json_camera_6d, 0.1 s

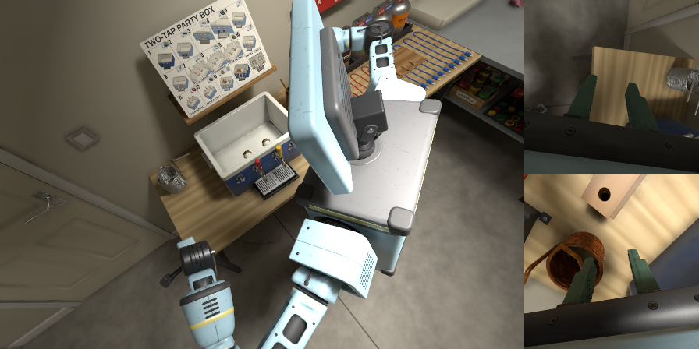R 198 -421 1197, 23 50 84, -7 87 -50, 42. L -234 270 783, -34 31 89, -46 -88 13, 38. Base. Camera 1079, -16 -46 -87
{"right": {"position": [0.198, -0.421, 1.197], "rotation": [0.971, -0.054, -0.234, -0.071, 0.866, -0.496], "gripper": 0.042}, "left": {"position": [-0.234, 0.270, 0.783], "rotation": [-0.819, 0.368, -0.441, -0.464, -0.876, 0.130], "gripper": 0.038}, "base": [0.000, 0.000, 0.000]}

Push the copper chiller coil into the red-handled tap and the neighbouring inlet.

{"right": {"position": [0.200, -0.435, 1.198], "rotation": [0.877, 0.283, -0.388, -0.433, 0.817, -0.382], "gripper": 0.042}, "left": {"position": [-0.234, 0.270, 0.783], "rotation": [-0.819, 0.368, -0.441, -0.464, -0.876, 0.130], "gripper": 0.038}, "base": [0.000, 0.000, 0.000]}
